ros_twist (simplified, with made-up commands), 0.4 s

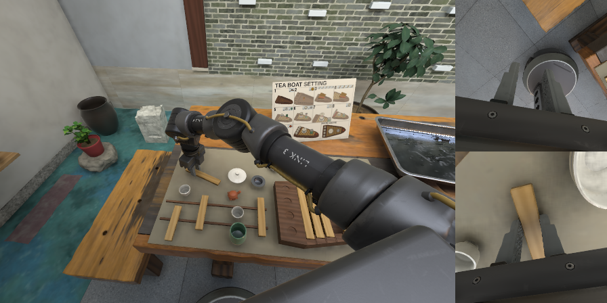R 634 -48 28, 0 0 -100, 68 -73 0, 25. L 400 430 260, 0 0 -100, 24 -97 0, 32. Base. Head -19 46. Camera 126 -25 660, 65 -22 -72, -32 -95 0

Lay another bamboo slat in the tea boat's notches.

right_twist: {linear: {x: -0.029, y: -0.039, z: 0.064}, angular: {x: 0.00, y: 0.00, z: -0.11}}
right_gripper: {position: 0.016}
left_twist: {linear: {x: 0.000, y: 0.000, z: 0.000}, angular: {x: 0.00, y: 0.00, z: 0.00}}
left_gripper: {position: 0.032}
cmd_vel: {linear: {x: 0.000, y: 0.000}, angular: {z: 0.000}}
head: {pan: 0.00, tilt: 0.00}
